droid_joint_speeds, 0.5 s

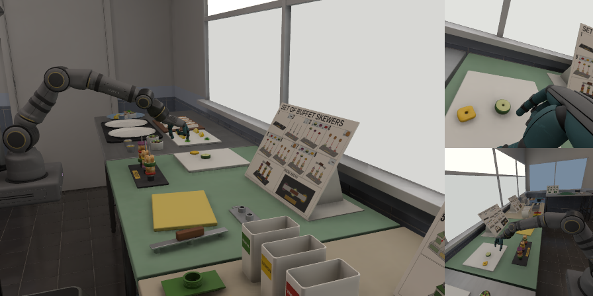R joints 12 30 0 81 19 28 11, 646 -67 112, 20 38 -90, 88 -48 -1, 33, tips 13 8 105, 12 70 106, 6 37 62. Torso joints 487. Base. Camera 296 -1607 473, 32 91 -25, 94 -33 -1

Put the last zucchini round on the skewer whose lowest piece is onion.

[-0.23, 0.73, -0.40, -0.90, -0.13, 0.19, 0.72, 0.59, 0.000, 0.000, 0.000, 0.000, 0.000, 0.000, 0.000, 0.000, 0.000, 0.000, 0.000, 0.000, 0.000]
